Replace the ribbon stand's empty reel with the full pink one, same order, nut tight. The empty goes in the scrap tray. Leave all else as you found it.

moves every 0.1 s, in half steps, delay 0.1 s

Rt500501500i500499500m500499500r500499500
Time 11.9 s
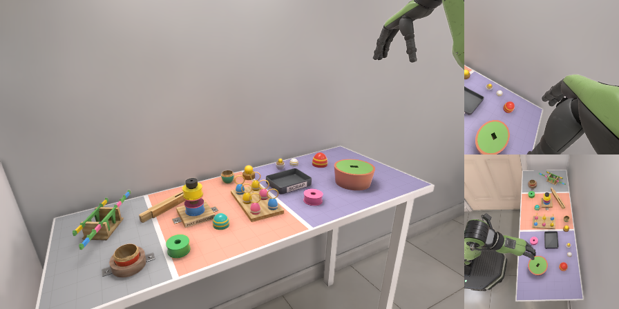C523 R612524459500600500468500595096t515488623i521606624m504606625r487607622e637534398

R502508501502500501500t500509501i500491501m500491500r500491500
R507524503506502501500t500512501i500487501m500488500r500488500
R516550503513504501500t500515501i500487501m500488500r500488500
R527574503519504502500t500513500i500488500m500488500r500488500
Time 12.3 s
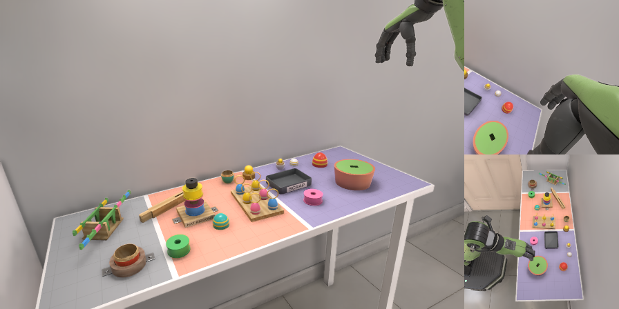C523 R613527460499600503468497595081t515498624i521594625m504596625r488596622e638536396

R533590504523504502500t500512500i500489500m500488500r500488500
R538596504524504500500t500506500i500491500m500489500r500490500
R539596500523504502500t500505500i500496500m500495500r500495500
R538592498525504503500t500504500i500498500m500499500r500497500
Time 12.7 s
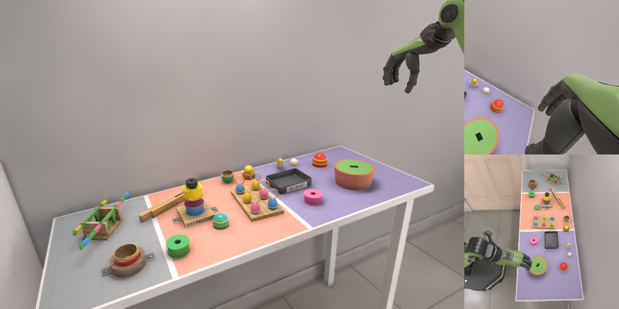C523 R620546461499598519471482594055t515511624i521581626m504582625r488582622e648548381

R539588496525504503500t501517498i500491499m500496499
R540586494523502504500t500503500i500497500m500498500
R539576491521502503500t500496500i500502500m500499500
R536566492518500504500
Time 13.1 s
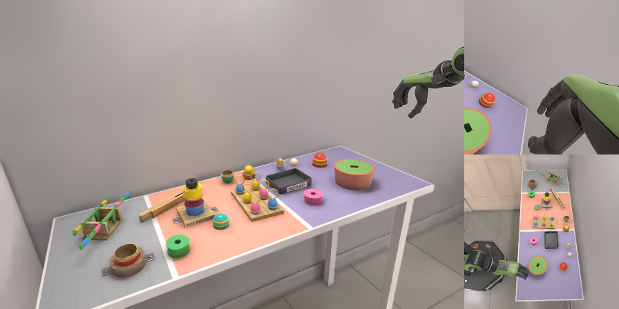C523 R628564460498594534474466590042t515520624i521576625m504579625r488580622e661556363

R529550493514498502500
R520534496508498501500
R510516498
R503506499502500501500
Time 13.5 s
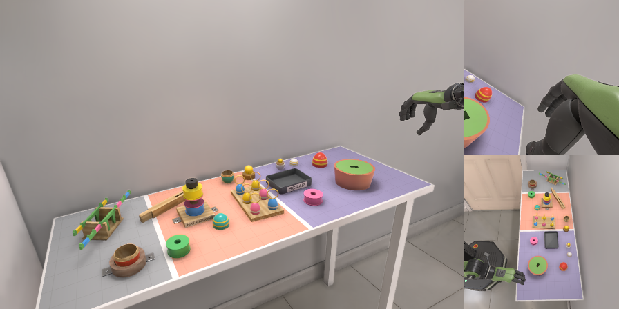C523 R633572459496591542474458587050t515514624i521579625m504579625r488580622e671557353

R500502500
hold
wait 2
B500500501
B502500506
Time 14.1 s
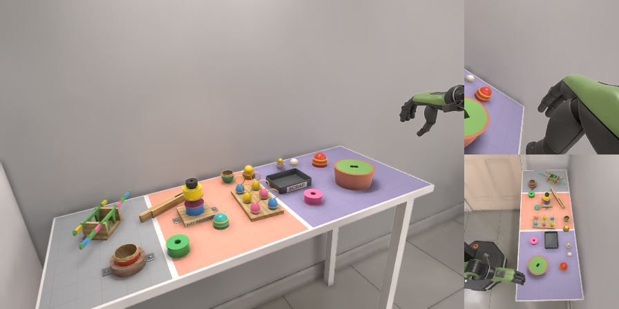C523 R633573459496590543474458587050t515514624i521580625m504579625r488580622e671557353

B505500515
B509500526
R497500503 B512500537
B516501546
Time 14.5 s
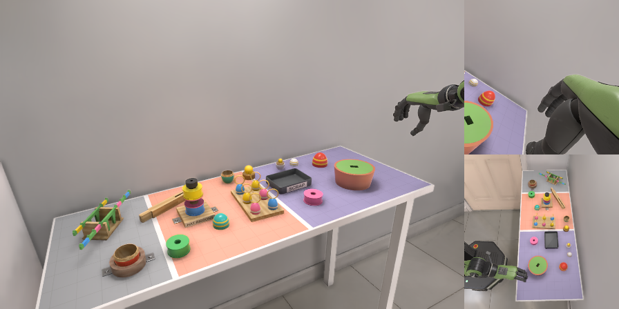C523 R627573461494590543471457586050t515514624i521580625m504579625r488580622e669557356

R497500501 B519501555
R497500501 B522501562
B523501569
R497502501 B525502575
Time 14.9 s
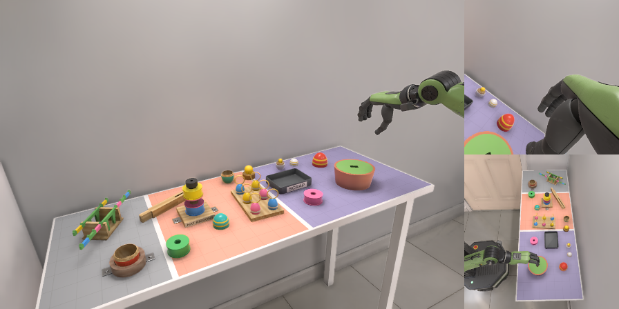C523 R601573467488590541458458580050t515514624i521580625m504579625r488580622e658557370

B527502580
R496500498 B528502582
B529502583
B529502584
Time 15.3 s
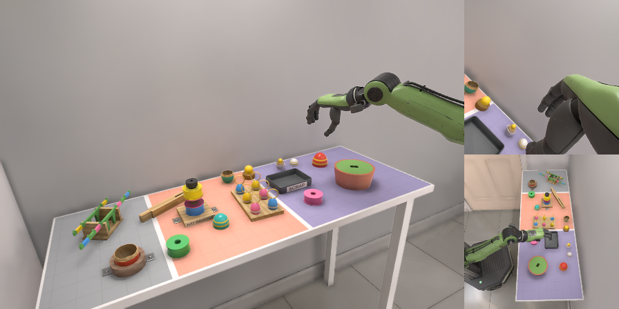C523 R561573468479590537441458569050t515514624i521580625m504579625r488580622e639557386

B529502583
B527502582
B526502578
B525502572
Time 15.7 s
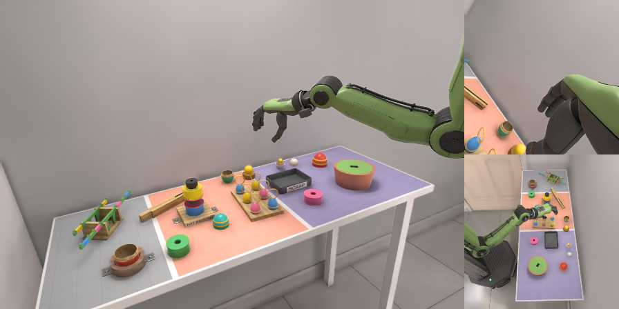C523 R520573460471590531426458553050t515514624i521580625m504579625r488580622e615558399

B523502565
B520502558
R503498499 B517501550
R504498500 B514501541
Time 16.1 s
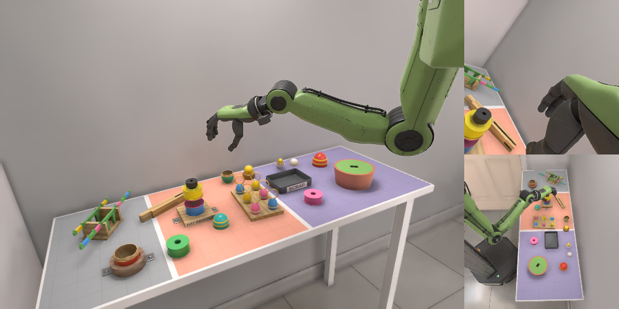C523 R491573447466590526418458539050t515514624i521580625m504580625r488580622e594558404

B511501532
B508501522
B504501511
R502500501
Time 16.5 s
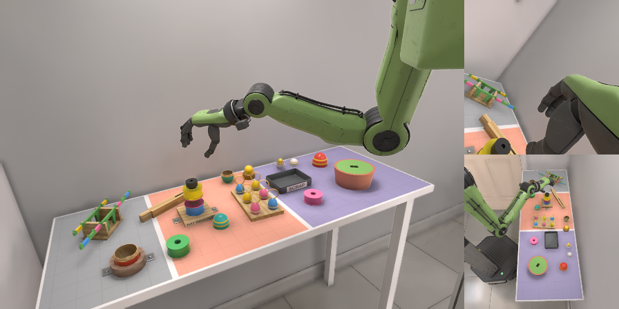C523 R474573436463590521414458529050t515514624i521580625m504580625r488580622e583557406

hold
hold
hold
hold
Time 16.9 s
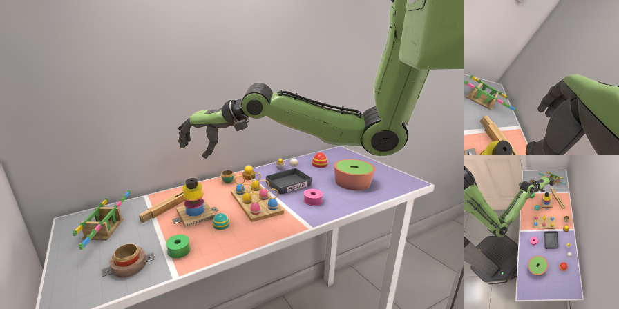C523 R474573436463590521414458528050t515514624i521580625m504580625r488580622e583557406

R497506501496502498500t500501500i500499500r500498500
R496510500492506494500t500507500i500496500m500498500
R490518502484510491500t500502500i500498500
R486526502478516486500t500507500i500496500m500498500
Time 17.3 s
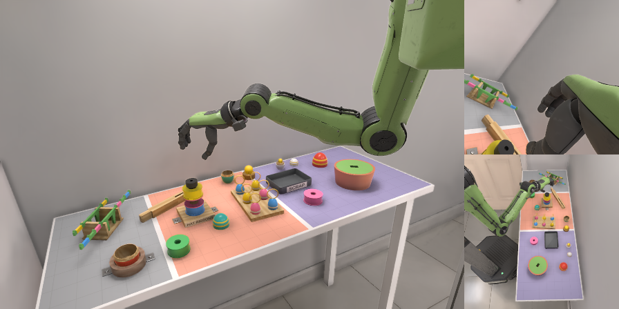C523 R473574436464591519414460531048t515516624i521578625m504579625r488579622e581557406

R485532504473518486500t500498500i500501500
R485532504473520488500
R487530505474522489500m500501500
R489528506474522490500
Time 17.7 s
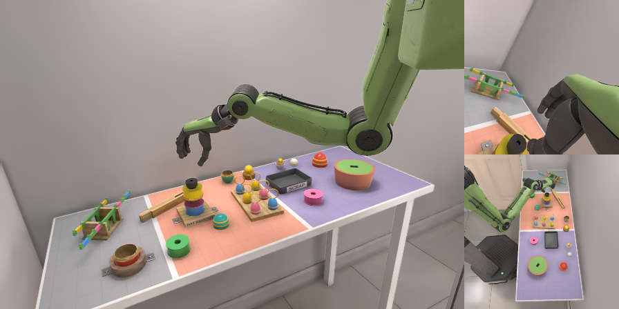C523 R470581436475596507416475548045t515517624i521577625m504577625r488579622e574557406

R489530504475524493500
R491532505476524496500
R493534506477524496500
R493536506477526498500
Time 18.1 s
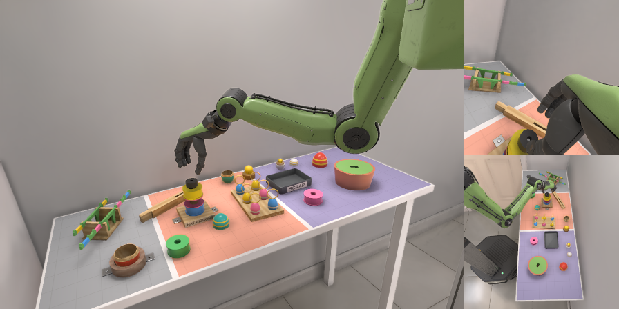C523 R468587437480598492424489564047t515516624i521578625m504578625r488579622e568555407

R497538503480522500500
R499538502487516501500
R499530502493508501500
R499522502
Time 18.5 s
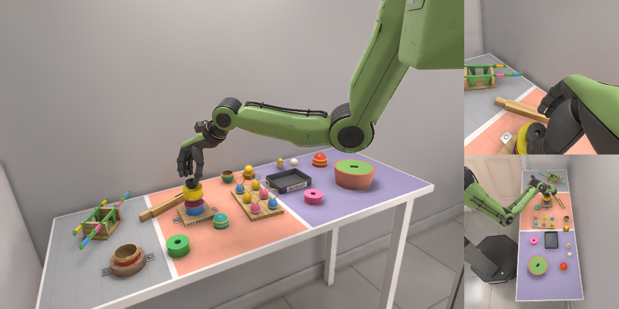C523 R467595437478596482435500576047t515516624i521578625m504578625r488579622e565555407

R500514500
R500508500
R500504500
hold
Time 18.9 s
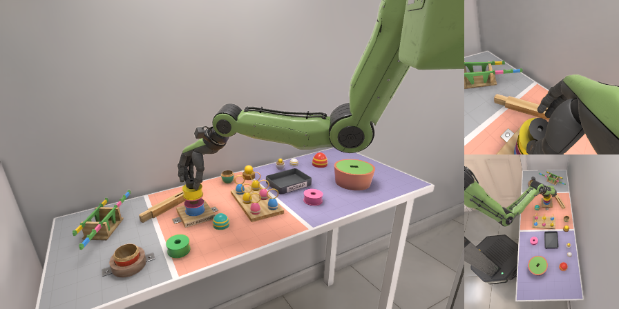C523 R467598437478596481436500577047t515516624i521578625m504578625r488579622e565555407

hold
R503500497
R506498496
R507498494
R507498494
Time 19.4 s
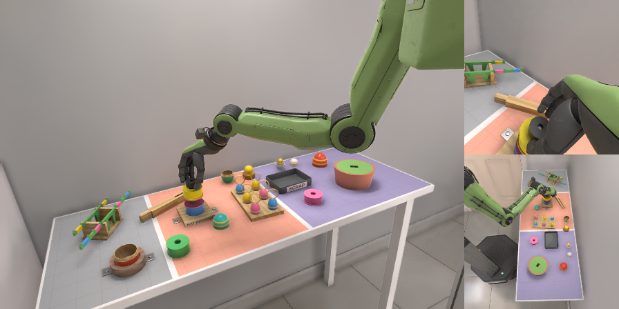C523 R468599437478596481436500577047t515516624i521578625m504578625r488579622e566555406

hold
hold
R498498499
hold
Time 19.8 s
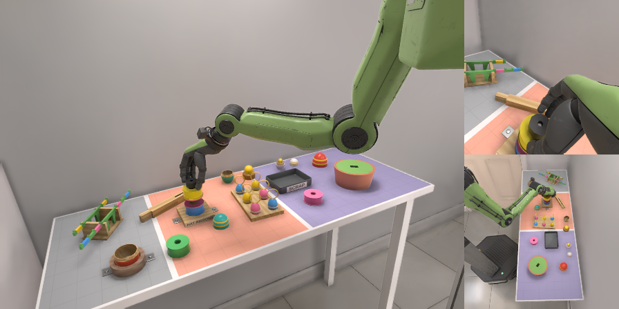C523 R469598436478596481436500577047t515516624i521578625m504578625r488579622e567556406

Rt500504500i500496500m500496500r500496500
Rt500512500i500488500m500488500r500488500
Rt500512500i500488500m500488500r500488500
Rt500504500i500499500m500495500r500494500
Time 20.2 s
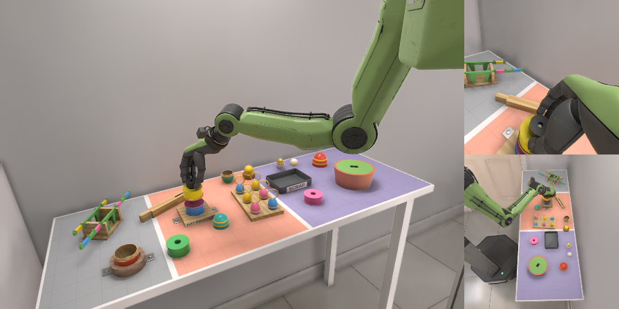C523 R468598436478596481436500577033t515523624i521570626m504572626r488571622e567555406

Rt501509497i500496498m500501499r500498500
R500502500t502523492i499487495m500498498
Rt504535486i499480494m500492497
Ri499481494
R499500502500498500500t504535485i499479493m500491497r500496500
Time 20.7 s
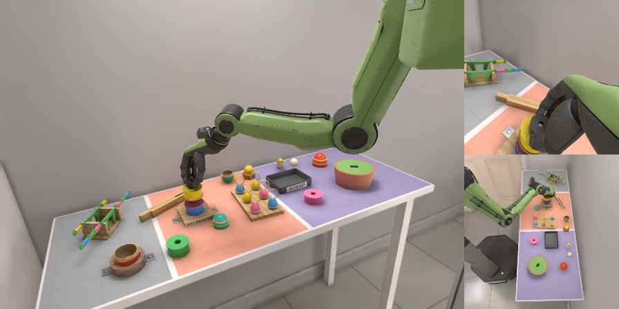C523 R469598436478596481436500577027t515526623i521568625m504568624r488567622e567556406

R497500501503496497500i499478493
R497500503505490494500r500496499
R495500502511482490500
R495500502516476485500
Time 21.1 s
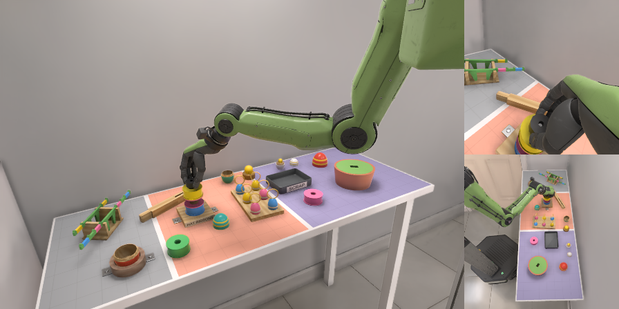C523 R469598436480596482433500574025t516527623i521568625m503567624r487564622e566555406

R494500499518472484500t502535485
R493500501518468484500
R493500501519468487500
R495500502519468487500t501534486i499479493
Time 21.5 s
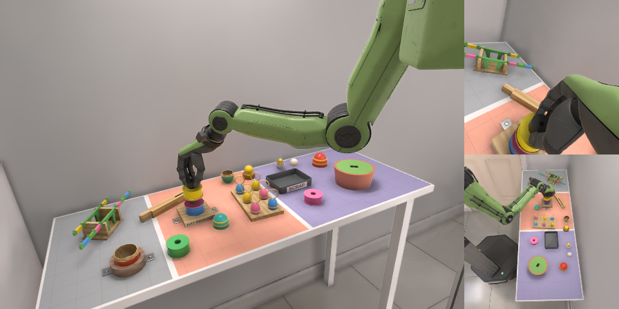C523 R469598436493599491420500560025t517527624i521568625m503567624r487563621e563554406

R495502502520468489500t501533487m501492498
R495502502520466489500
R497502501521466492500t500532488i499481494m501493498
R497502503521466492500t500531488
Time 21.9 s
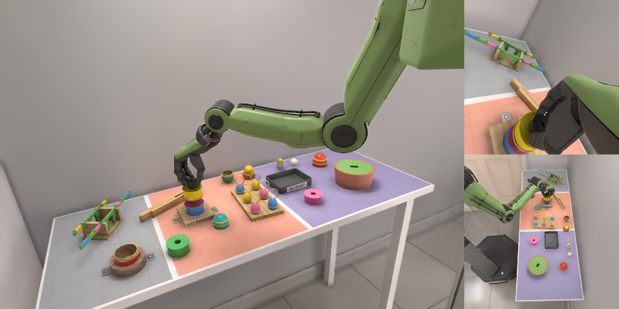C523 R468598435502600504409500541025t517526624i521567625m504567625r487563621e560554405

R497504503522468495500t499529490i499482495m501494497
R497504503522468495500t499528490i500483495
R498504504521470496500t499528490i500484495
R498504504520474496500t500527491i499485496
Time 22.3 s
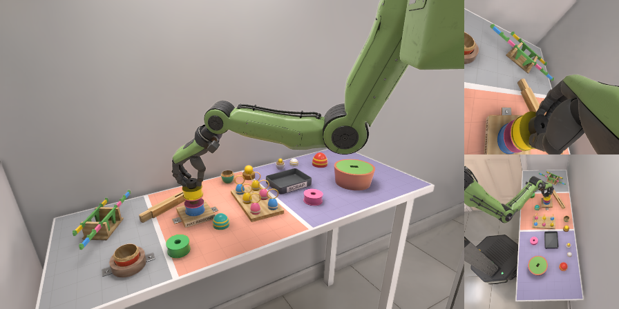C523 R468598435503598519402500519026t515526624i521567625m504567626r487563621e561554403

R498504504516480498500t501528490
R498504505512486499500t501530490i499484496
hold
Rt501531489i499483495m500493497
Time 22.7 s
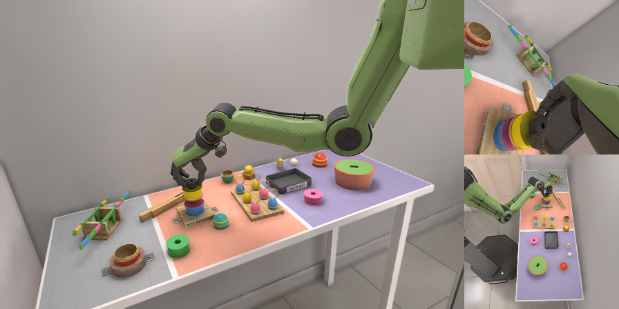C523 R468598435501596529400500505026t515526624i521567625m504567626r487563621e562555402

hold
Rt501530489i498485495
R499504508t501523493i499488497m500495498
Rt500508498i500496499m500498499
Rt500499500i500501500m500501500r500501500
Rt500498500i500502500m500502500r500503500
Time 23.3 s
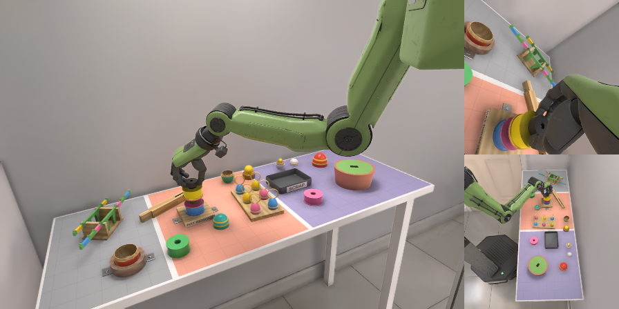C523 R468598435501595530400500504027t515524624i522567625m504567626r487563621e562555402

Rt500498500i500503500m500504500r500504500
Rt499497500i500504501m500505500r500505500
Rt499491500i500511501m500510500r500512500
Rt499492500i499513501m500508500r500511500
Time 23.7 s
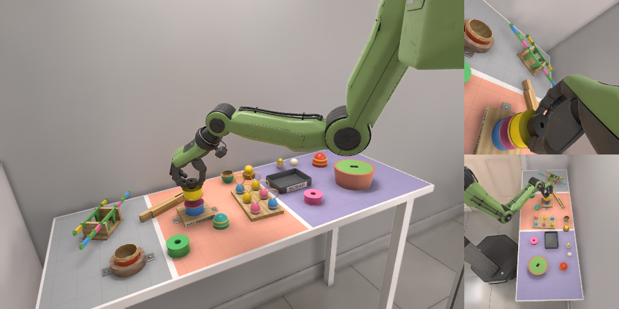C523 R468598436501595531400500504035t515520624i522570625m504572626r487568621e562555402

Rt500496500i499513500
Ri499501500m500501500
Ri500496500
R500500500498502499500t500501500
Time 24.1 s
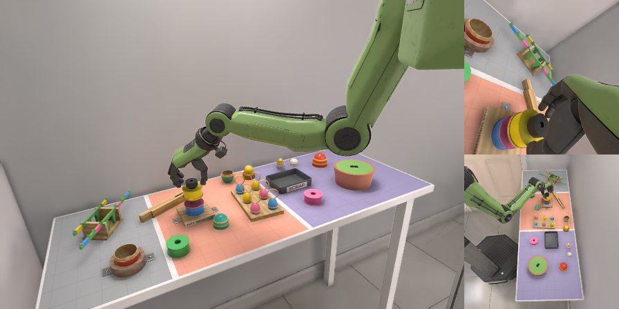C523 R468598436501595531400500504050t515515624i521582626m504579626r487578621e562555403

R500498500496506500500
R498498499491512500500
R497498501488516501500
R499498502486520502500
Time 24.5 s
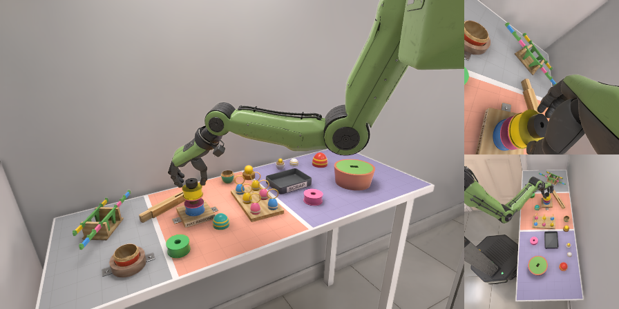C523 R468598436503596526400500509048t515515624i521578626m504578626r487578621e561555403

R499498502483524503500
R499498502480528504500
R499498502480528504500
R502498501482528505500
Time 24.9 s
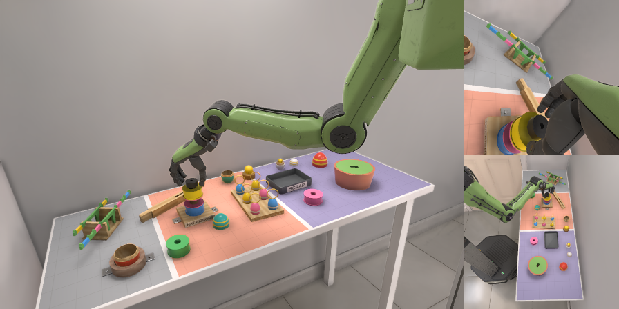C523 R468598436504599514404500527048t515515624i521578626m504578626r487578621e560554404

R500498500482528505500
R500500500484524506500
R500500500489518506500
hold
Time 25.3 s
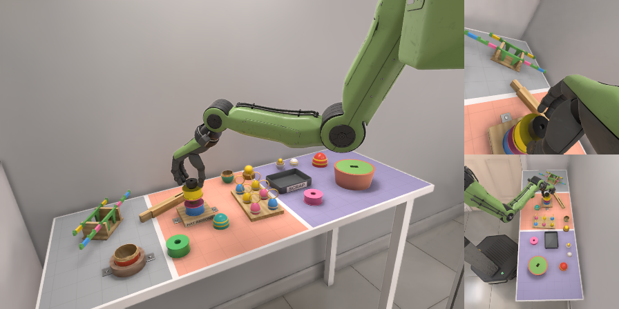C523 R468598435502600502410500543048t515515624i521578626m504578626r487578621e560554405

hold
R500500500500500500500
hold
R499500502
R490500507
R480500515500502500500
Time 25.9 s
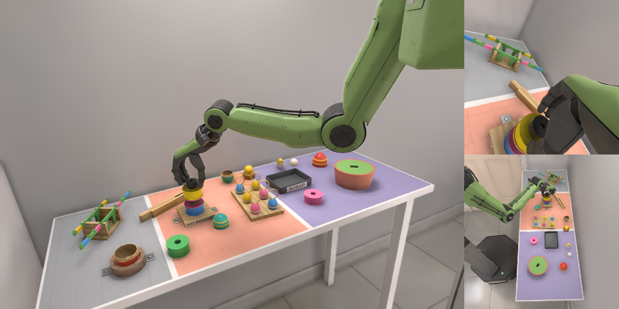C523 R468598436500600500411500546048t515515624i521578626m504578626r487578621e560554405

R482500531500508500500
R487500544500512500500
R477498542t499507500
R459498532t501511500
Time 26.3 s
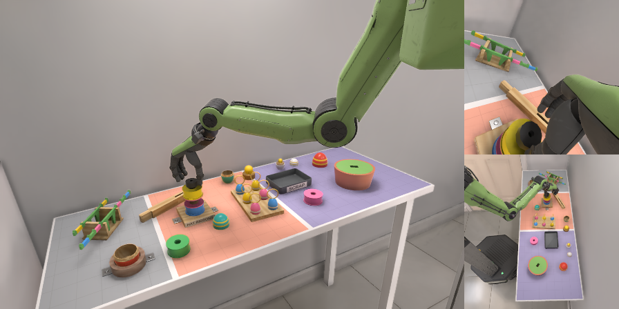C523 R465598442501600500414501551056t513507624i521578626m504578626r487578621e557552408

R448498507501496503500t504512500
R451498482499492502500t507511500
R474500460500488500500t507506500
R498500455500488500500t505500500
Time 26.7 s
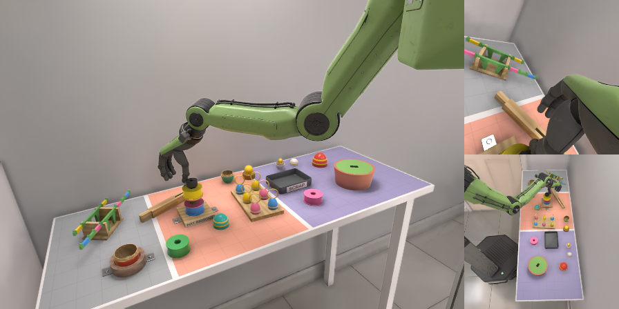C523 R456598443500600500413500549044t513520624i521578626m504578626r487578621e548548410

R523498460500490500500t500496501
R538500473500496500500t498495501
R546502495500504500500t497494501
R547502517500510500500t495492500
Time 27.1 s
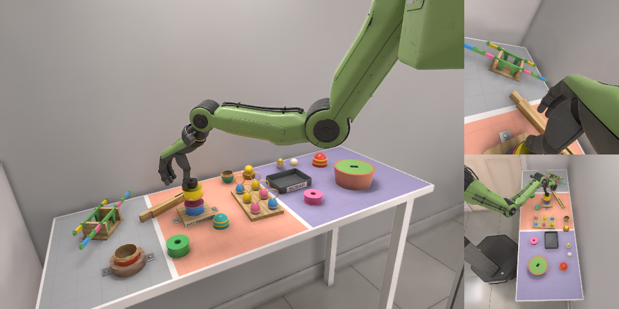C523 R460597435500600500410500543042t520521625i521578626m504578626r487578621e552551405

R532502541501514498500t492492500
R507502552501514498500t490498499
R477502547t491504499
R457502531t495507499
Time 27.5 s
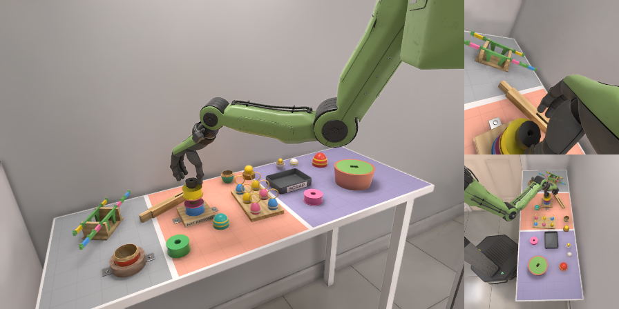C523 R465598442500600500414501551055t513508624i521578626m504578626r487578621e557552408

R450500504502496501500t500508500
R454498481501490503500t504508500
R473498464499488502500t506505500
R496500454500488500500t508501501
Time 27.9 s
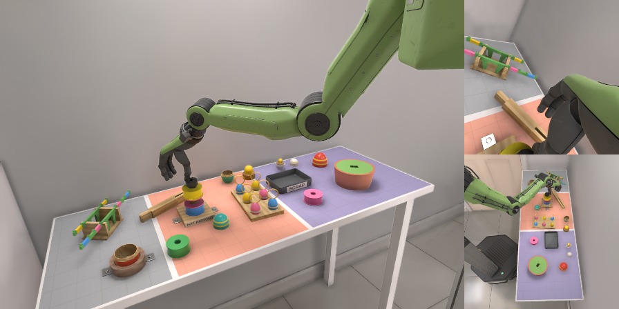C523 R456598442500600500412500548045t508518623i521578626m504578626r487578621e549548410

R522500457500492500500t507498501
R542502471t505495501
R549502494500504500500t502493501
R546502519501510498500t498491501
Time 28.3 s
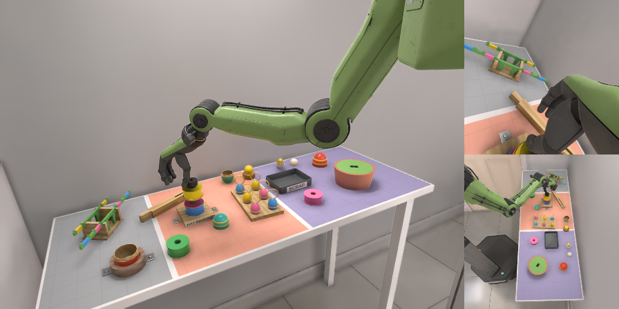C523 R460597435500600500410500544041t520522624i521578626m504578626r487578621e552551405

R528502539501512498500t494492501
R508504550500514500500t491497500
R479502546500510500500t490503499
R458502534t493509499
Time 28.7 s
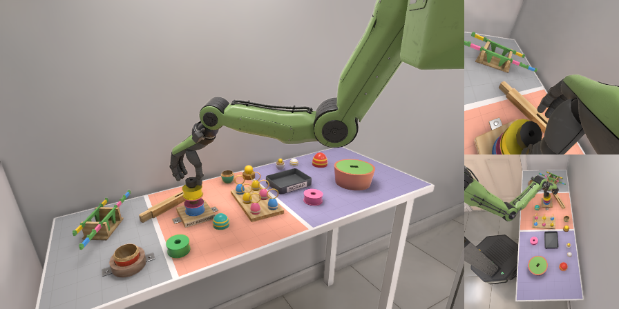C523 R465597442500600500414500551058t516505625i521578626m504578626r487578621e557552408

R448500507500496500500t499511500
R451498482501490503500t504511500
R471500463502488501500t507508501
R496500454500488500500t508503501
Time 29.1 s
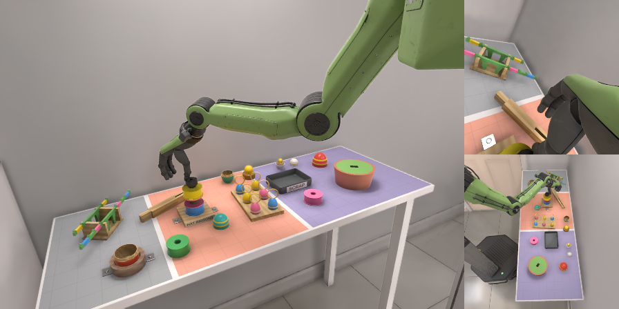C523 R457597443500600500413500549046t508517623i521578626m504578626r487578621e548548410

R523500460500492500500t507499501
R541500472t505496500
R548502495500504500500t501494500
R547502512500508500500t498493500
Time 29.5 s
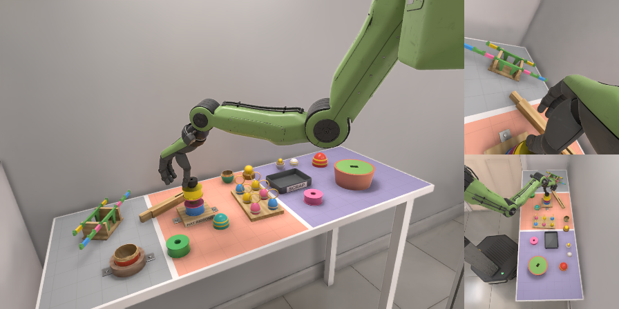C523 R459597435500600500410500543041t519522624i521578626m504578626r487578621e552551405

R539500511t495495500
R529500500t493499500
R514500493
Rt498501500
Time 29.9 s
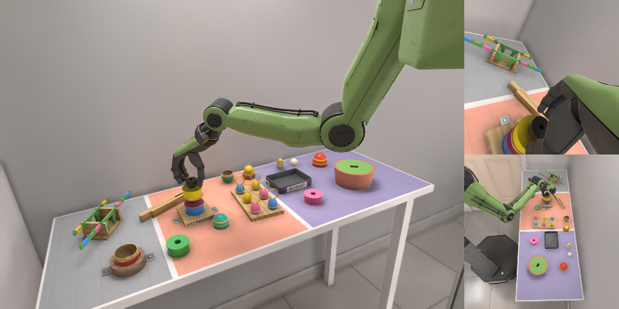C523 R468597436500600500412500547049t515514624i521578626m504578626r487578621e560554405

Rt500501500
hold
R497500501
R489500506
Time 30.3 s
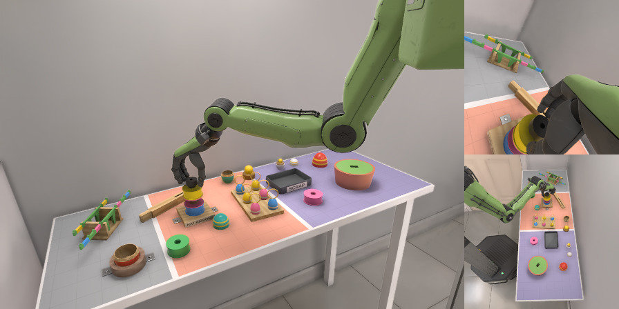C523 R468597435500600500411500547048t515515624i521578626m504578626r487578621e561554405

R480500515500502500500
R483500532500508500500
R488498545500512500500
R476498544t500507500
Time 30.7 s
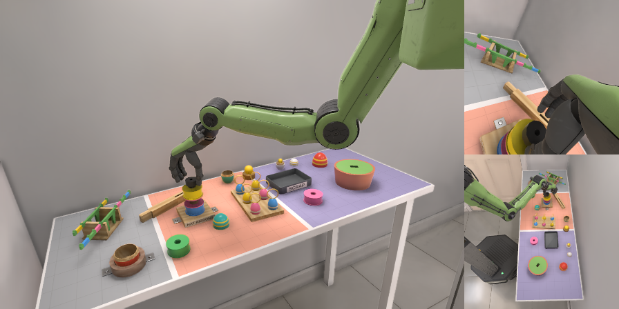C523 R466597439501600500413501550054t514509624i521578626m504578626r487578621e557553407

R459498532t502509500
R452500505499496502500t505509501
R456500480499492502500t506506501
R475500463500488500500t506502500
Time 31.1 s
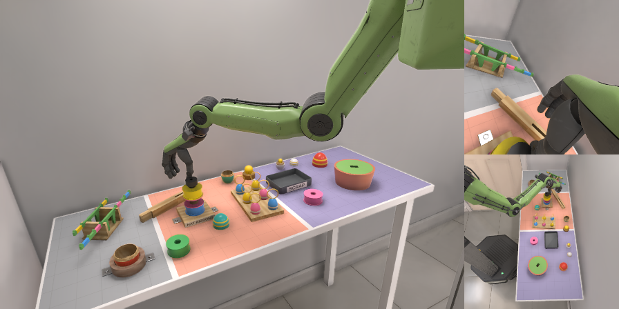C523 R458597444500600500413500550044t513519624i521578626m504578626r487578621e550549410

R497498457502486501500t504499500
R520498461t500497500
R538500473t498496500
R546502495500504500500t496495500
